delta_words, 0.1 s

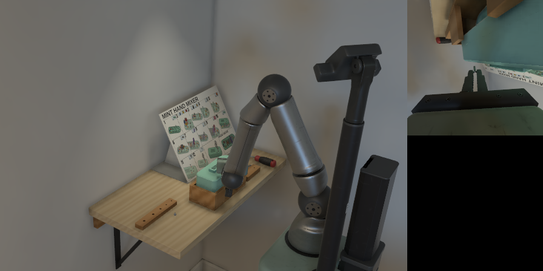R 146 931 1682, 6 21 98, -100 0 6, 8. Base. Camera 1080, 2 44 90, 100 -4 0

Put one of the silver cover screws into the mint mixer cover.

R down 4 tipaway 1 close 8 B500500500
